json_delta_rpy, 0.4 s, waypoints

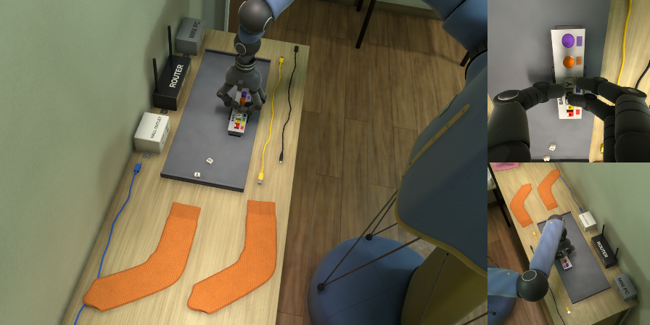R 713 -53 41, 0 0 -100, -98 -21 0, 9, tips 0 -17 157, 15 20 159, -15 9 156. Camera 315 925 1098, 22 -58 -79, -89 -44 8

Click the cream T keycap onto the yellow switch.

{"arm": {"position": {"x": 0.0, "y": 6.5, "z": 12.0}, "rotation": {"roll": 1.3, "pitch": -2.6, "yaw": 0.6}, "grip": 0.12, "thumb": {"thumb_x": 0.0, "thumb_y": -3.7, "thumb_z": 1.9}, "index": {"index_x": 0.0, "index_y": 0.5, "index_z": 0.9}, "middle": {"middle_x": 0.0, "middle_y": 10.3, "middle_z": 3.5}}}
